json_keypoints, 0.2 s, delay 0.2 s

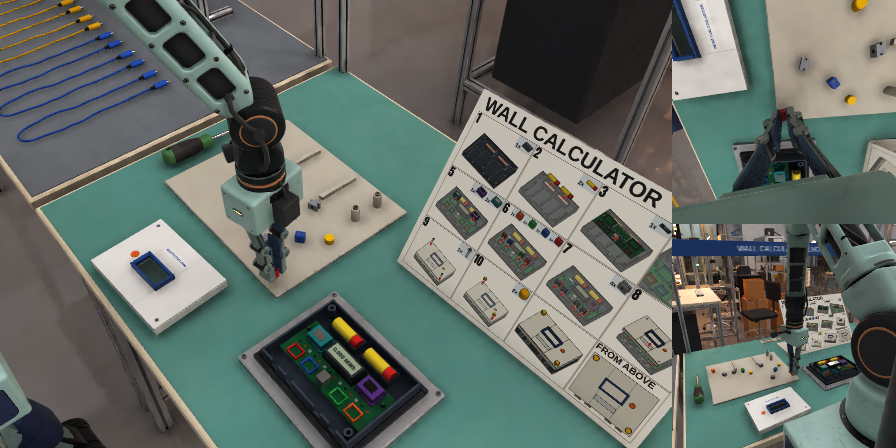R 462 -56 53, 1 1 -100, 98 18 1, 11. Base. Camera 140 -582 790, 44 52 -73, 76 -65 0
{"arm": {"points": [461.0, -56.3, 173.0, 446.5, -58.4, 52.9, 476.7, -52.9, 53.1]}, "base": [0.0, 0.0, 0.000]}

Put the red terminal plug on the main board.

{"arm": {"points": [437.3, -123.5, 210.3, 426.9, -123.7, 90.4, 446.8, -122.3, 90.3]}, "base": [0.2, -0.1, 0.000]}
